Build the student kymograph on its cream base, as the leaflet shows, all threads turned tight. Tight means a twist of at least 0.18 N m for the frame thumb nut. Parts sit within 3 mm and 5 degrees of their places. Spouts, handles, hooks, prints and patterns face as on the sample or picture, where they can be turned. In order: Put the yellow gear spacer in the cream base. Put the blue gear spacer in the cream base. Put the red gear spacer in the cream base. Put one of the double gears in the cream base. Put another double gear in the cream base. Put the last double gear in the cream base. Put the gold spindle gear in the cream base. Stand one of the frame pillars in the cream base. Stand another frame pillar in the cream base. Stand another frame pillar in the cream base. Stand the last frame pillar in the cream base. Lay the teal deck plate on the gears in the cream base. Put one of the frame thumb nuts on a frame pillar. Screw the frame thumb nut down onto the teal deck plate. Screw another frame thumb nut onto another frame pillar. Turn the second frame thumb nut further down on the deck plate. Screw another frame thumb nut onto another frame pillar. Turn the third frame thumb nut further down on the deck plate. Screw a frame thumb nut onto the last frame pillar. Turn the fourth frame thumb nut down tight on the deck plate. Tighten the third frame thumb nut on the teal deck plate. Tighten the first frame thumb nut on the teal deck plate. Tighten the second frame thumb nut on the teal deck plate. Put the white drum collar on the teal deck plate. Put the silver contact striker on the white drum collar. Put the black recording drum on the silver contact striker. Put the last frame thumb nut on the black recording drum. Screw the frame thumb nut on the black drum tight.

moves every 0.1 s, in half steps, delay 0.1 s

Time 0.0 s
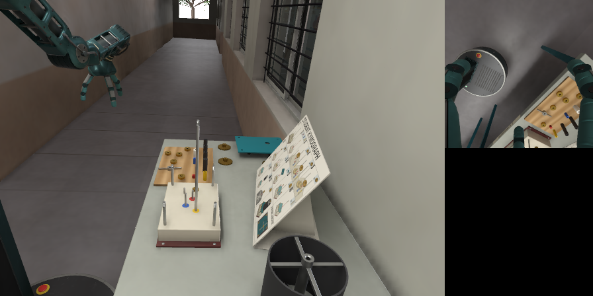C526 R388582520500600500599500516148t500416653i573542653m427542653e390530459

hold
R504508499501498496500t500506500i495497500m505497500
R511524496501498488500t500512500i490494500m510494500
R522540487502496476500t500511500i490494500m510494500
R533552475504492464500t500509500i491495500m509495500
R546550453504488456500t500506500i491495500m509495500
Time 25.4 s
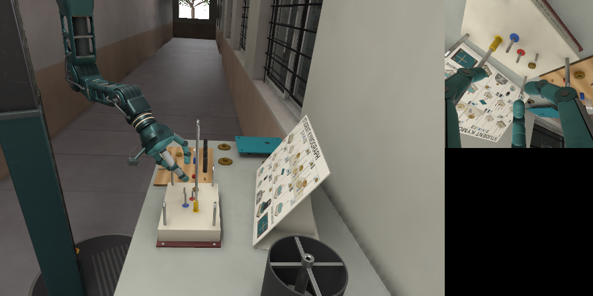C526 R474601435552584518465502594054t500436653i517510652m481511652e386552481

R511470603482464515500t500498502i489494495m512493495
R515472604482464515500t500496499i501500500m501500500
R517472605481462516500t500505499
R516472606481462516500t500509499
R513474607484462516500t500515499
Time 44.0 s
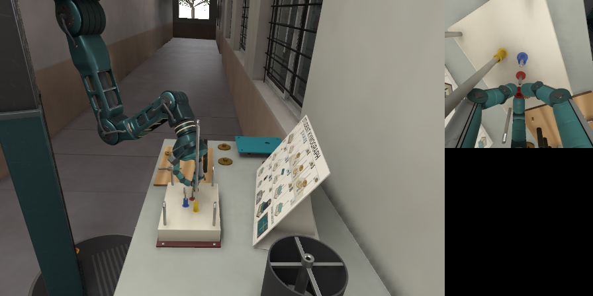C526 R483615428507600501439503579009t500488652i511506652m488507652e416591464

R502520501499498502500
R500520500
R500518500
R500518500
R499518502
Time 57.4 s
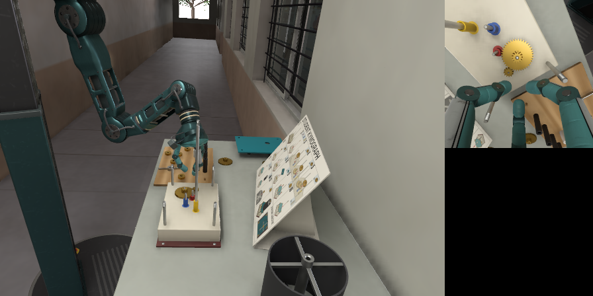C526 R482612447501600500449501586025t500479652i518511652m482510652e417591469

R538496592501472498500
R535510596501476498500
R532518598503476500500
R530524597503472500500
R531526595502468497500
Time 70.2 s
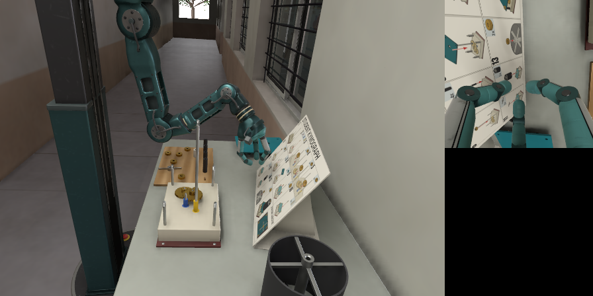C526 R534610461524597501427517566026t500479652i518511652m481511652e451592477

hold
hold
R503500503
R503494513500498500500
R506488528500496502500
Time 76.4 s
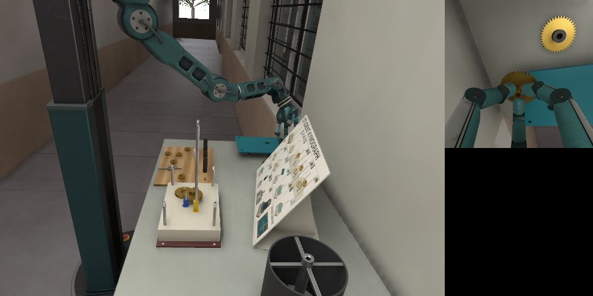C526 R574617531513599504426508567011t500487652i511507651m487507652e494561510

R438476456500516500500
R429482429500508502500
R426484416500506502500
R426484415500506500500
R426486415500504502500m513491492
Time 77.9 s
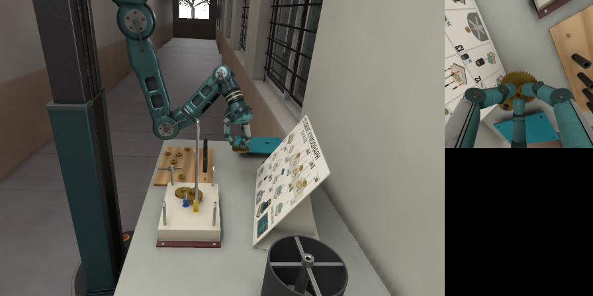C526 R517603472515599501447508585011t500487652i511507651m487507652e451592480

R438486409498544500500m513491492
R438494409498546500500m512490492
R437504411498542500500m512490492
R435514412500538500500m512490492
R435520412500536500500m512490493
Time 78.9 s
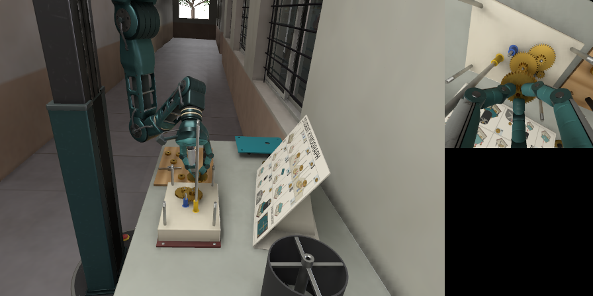C526 R484607427513599492510507599011t500487652i511507651m487507652e436593478

R476514468498512502500m512490492
R489508485498506502500m512490492
Rm512490492
Rm512490492
Rm512490492
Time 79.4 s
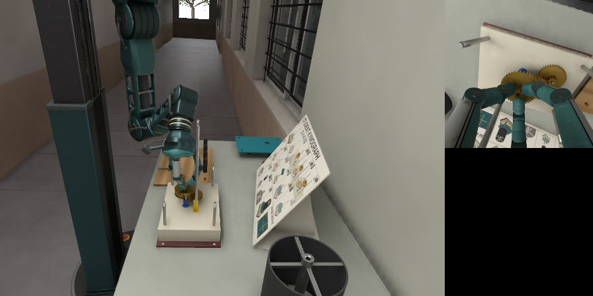C526 R478611420512599490521508598011t500486652i511507651m487507652e435593479

Rm512490492
R500504498m512490492
R502510500498500500500m512490492
R502514500i489493494m512489492
R500516502m512489492
R500518500t499511495m512489492
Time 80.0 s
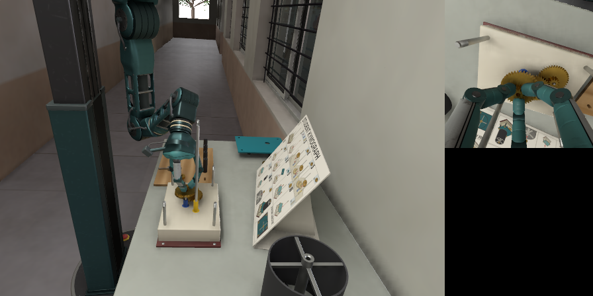C526 R479613419512599489521509597011t500486652i511507652m487507652e433593480

R500518500t499511495m512489492
R500516500t499511495m512489492
R500518500500500498500t499511495m512489493
R502516500t499511495m512489493
R500512500t499511495m512489492
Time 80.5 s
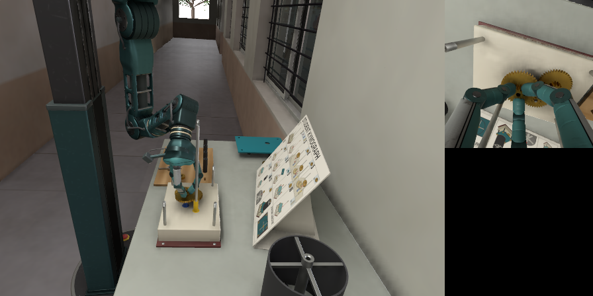C526 R479618420512599489521508597011t500487652i512507652m487507652e431593482

R500506498t499511495m512489492
Rt499511495i489493494m512489492
Rt499511495m512489492
Rt499511495i489493494m512489492
Rt500508496i492495495m509492494
Rt500503499i497498499m503497499
Rt500499500i501500500m499500500
Rt500499500
Rt500498500i502501500m499501500
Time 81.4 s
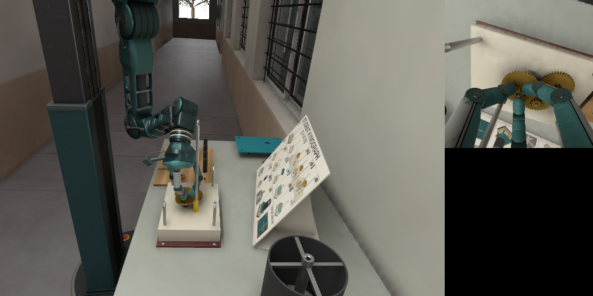C526 R479619419513599489521508597013t500485653i513507652m486508653e431593482

R500502500t500498500i502501500m498501500
Rt500497500i503502500m497502500
Ri503502500m498501499
hold
Ri503502501
R500500500
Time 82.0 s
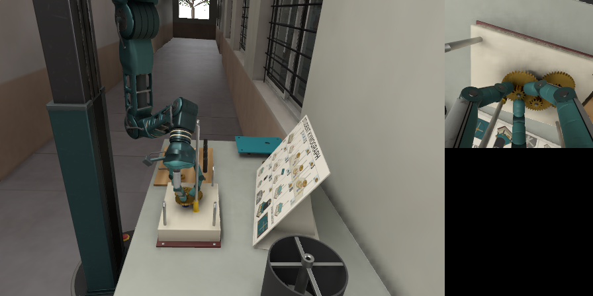C526 R479619419513599489521508597019t500482653i515509651m484509652e431593482

R500492500i503502501
R503482505
R513470517500498500500t500499500i500500501
R523462534500494498500m500500501
R535462557501492496500
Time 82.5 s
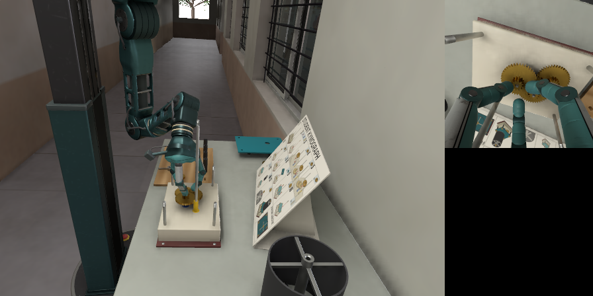C526 R480615422513599489520508598022t500481653i517510652m483510652e432593481

R547466578501490494500
R553468587502488492500
R557472588502488492500
R561480587504486491500
R566490584505484487500
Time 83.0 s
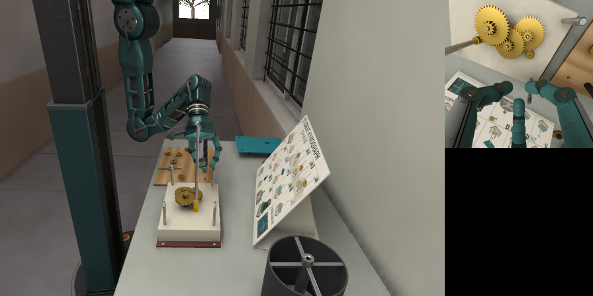C526 R494606443520598491510508599022t500481653i516510653m483510653e434593479

R569504578504482482500
R573516577504480480500
R575522578504482480500
R575522578504486482500
R575522580505492487500
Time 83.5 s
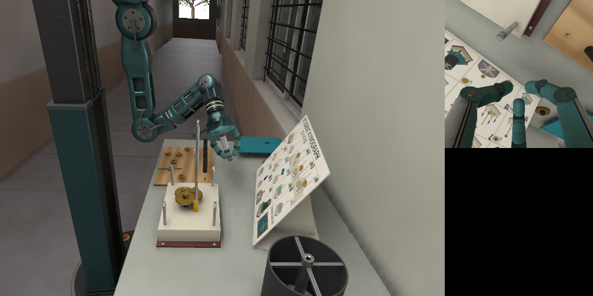C526 R513608465536593497495505600021t500481653i516509653m483510653e438593478

R572520581504496491500
R572518585
R570518585501500496500
R568522584501502494500
R566528582500504492500
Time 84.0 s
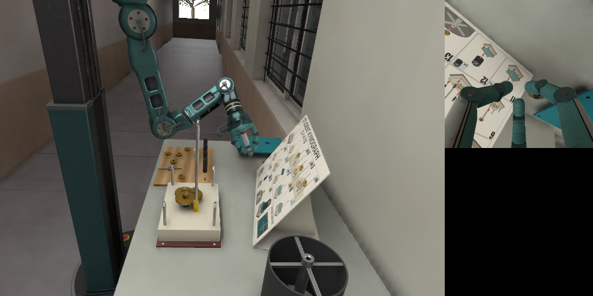C526 R533614487542591499493504600021t500481653i516509653m483510653e451592484

R567534580498508489500
R565540577497512485500
R562544573497512485500
R555542565497512487500
R542532550498508489500
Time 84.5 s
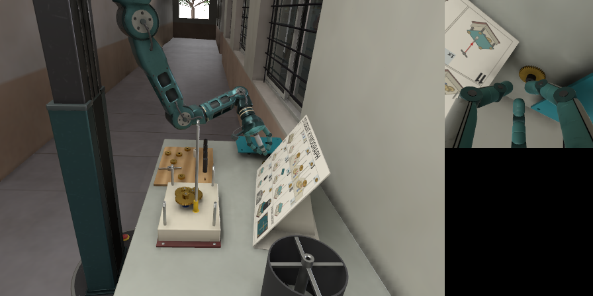C526 R550624508551586493503507600021t500481653i516509653m483510653e464587495

R528520533500506492500
R514510513
R503502503
hold
hold
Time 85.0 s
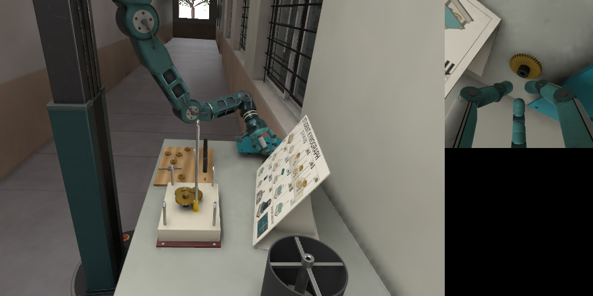C526 R556628514555583490508507599021t500481653i516509653m483510653e470583501

Rt500490500i491495500m495503500
Rt500484500i481489489
Ri481489489
Ri482490487
Ri484491485
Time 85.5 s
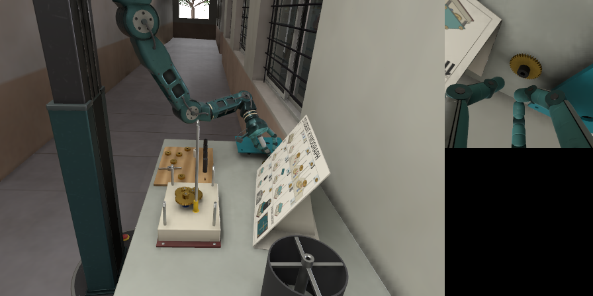C526 R556628514555583490507507599025t500465653i497498643m479512653e470583501

Ri485492485
Ri490494487
Ri494496489
Ri497498491
Ri498499492
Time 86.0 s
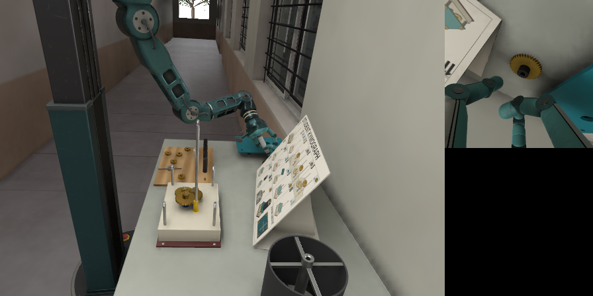C526 R556628514555583490507507599037t500465653i482489623m478512653e470583501

Ri499499492
Ri499499492
R500502500i499500492
R500510500t500501499i500500492
R498520502t500502499i500500493
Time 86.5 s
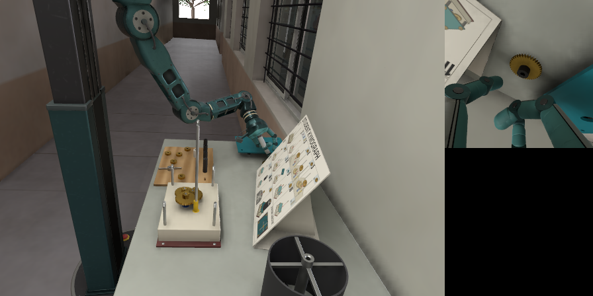C526 R556629514555583490507507599038t500465653i480489611m478512653e470583501

R498534502t500503498i500500492
R498544502t500504498i501500493
R498542502t500504498i501501493
R498532502t500504497
R500522500
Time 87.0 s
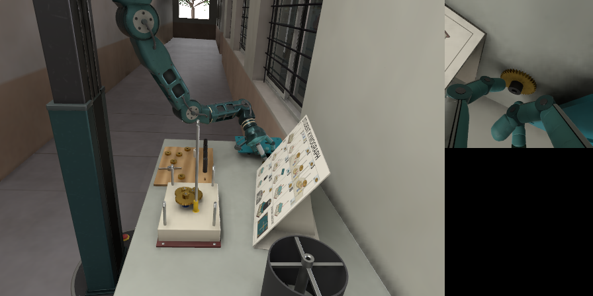C526 R555638514555583490507507599034t500471649i481489600m478512653e470582501

R500512500t500502498i500500499
R500506500
Rt500503496
R500502500t500501497
Rt500499497
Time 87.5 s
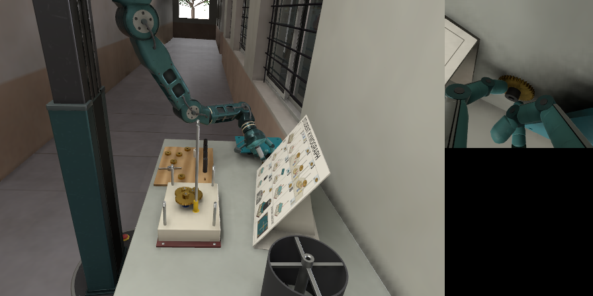C526 R555640514555583490507507599031t500474645i481489599m478512653e471582502

Rt500507499m509495500
Rt500508501
Rt500506502
Rm506496499
Rt500503499m509495497
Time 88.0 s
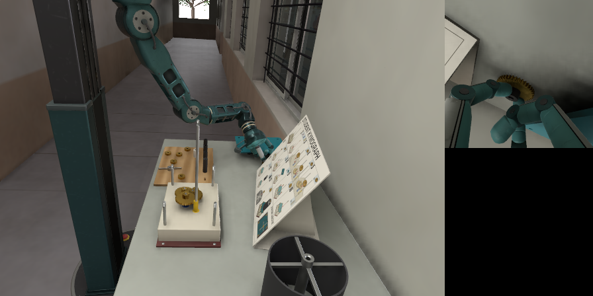C526 R555640514555583490507507599023t500480646i481489599m484509654e471582502

Rt500506497m511493496
Rt500507495m513493494
Rm514492493
Rt500507495m515492491
Rt500508494
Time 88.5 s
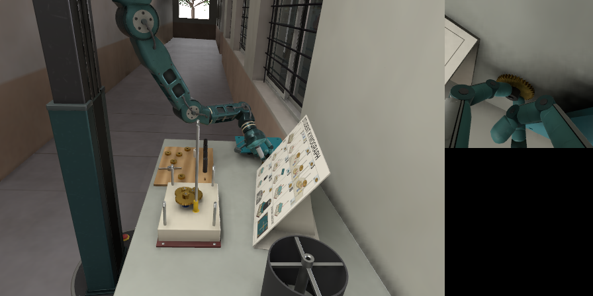C526 R555640514555583490507507599022t500479645i481489599m487508654e471582501

hold
hold
R500492500
R500480500
R504456501501500496500
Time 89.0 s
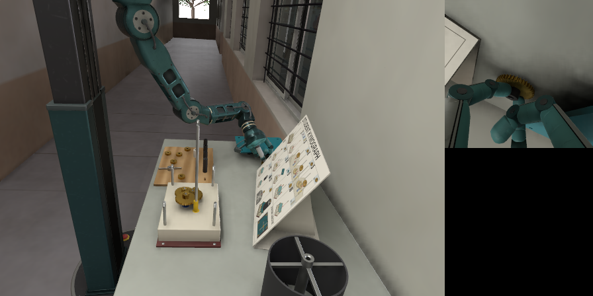C526 R555639514555583490507507599021t500479644i481489599m488507653e471582501

R503434503504500491500
R509414506510500482500
R512404509515500477500
R514400509518500473500
R518398510519500469500
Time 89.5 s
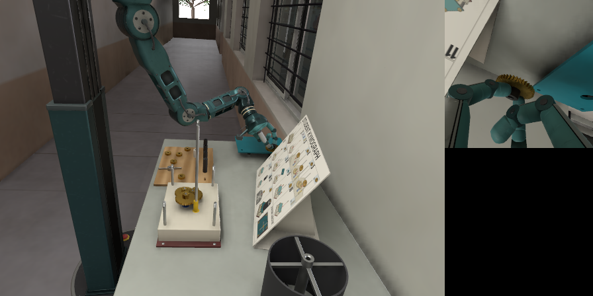C526 R558618516566575497508497600021t500479644i481489599m488507653e467585499

R518396512519500467500
R518396512521500468500
R518396512521500470500
R518396512521500470500
R518398512519500469500
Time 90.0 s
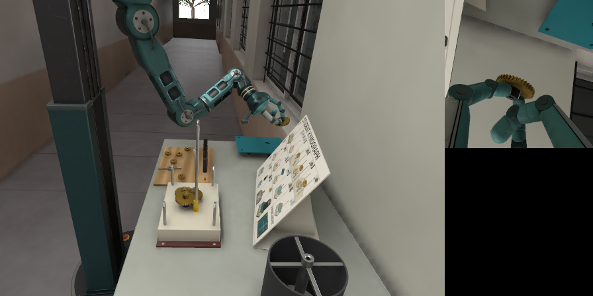C526 R563590519584553509504477597021t500478644i481489599m488507653e466585498

R518400512519500469500
R518402512519500469500
R516410510518500473500
R513434507512500480500
R507456506509500486500
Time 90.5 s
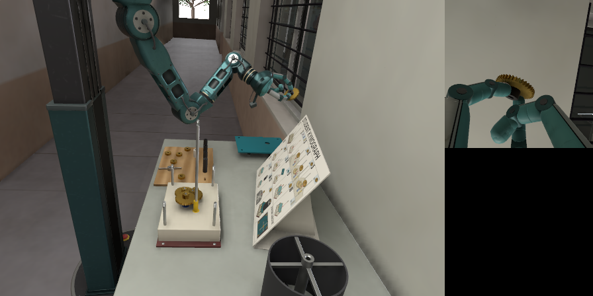C526 R568563522595527516496460592021t500478644i481489599m488507653e470583501

R503480503
hold
R500498500
hold
hold
B500500494
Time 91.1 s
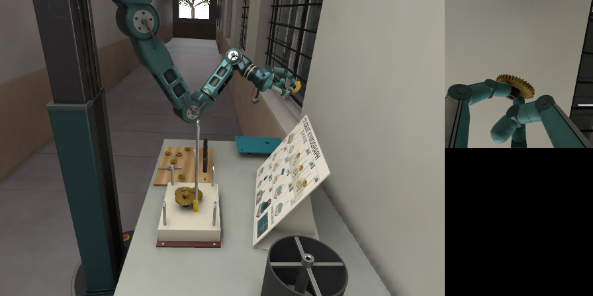C526 R569559523596522517494458591021t500478644i481489599m488507652e471582502

B500500482
B500500468
R501500496 B500500456
R501500494 B500500445
B500500436
